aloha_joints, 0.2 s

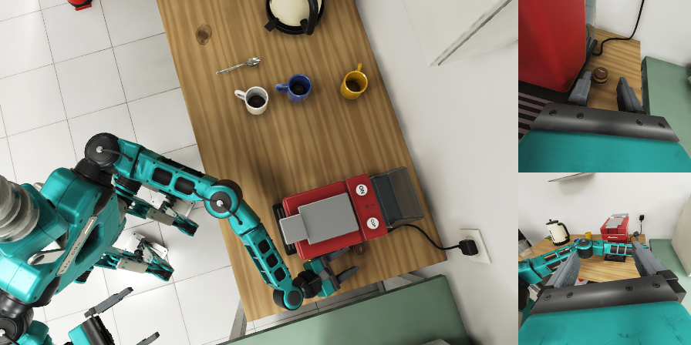R joints 67 26 -17 140 -108 78 29, 332 -24 323, 47 88 -11, 88 -46 5, 94. L joints 90 11 -107 44 -146 82 100, 719 281 46, 54 74 -39, 81 -59 0, 48. Torso joints 124. Camera 461 246 1127, -7 12 -99, 88 47 0
[1.565, 0.188, -1.869, 0.772, -2.546, 1.428, 1.737, 0.51, 1.169, 0.450, -0.294, 2.446, -1.892, 1.365, 0.510, 1.00, 0.124]

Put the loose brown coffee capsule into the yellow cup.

[1.535, 0.139, -1.938, 0.633, -2.531, 1.367, 1.757, 0.47, 1.156, 0.450, -0.292, 2.454, -1.897, 1.365, 0.506, 1.00, 0.127]
